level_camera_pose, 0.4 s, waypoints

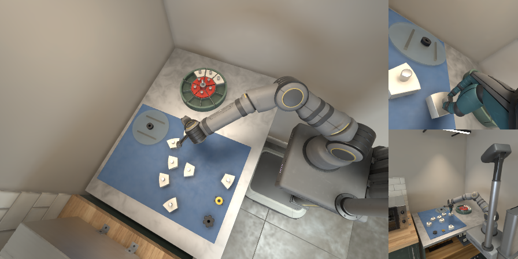R -112 802 317, 0 100 0, -41 0 91, 4, tips 13 25 104, 13 48 106, 5 36 58. Base. Camera 855, -10 93 36, 99 10 0
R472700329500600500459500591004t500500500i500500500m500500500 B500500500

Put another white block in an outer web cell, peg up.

R473690333500600500444500583000t501507498i501492498m500500497
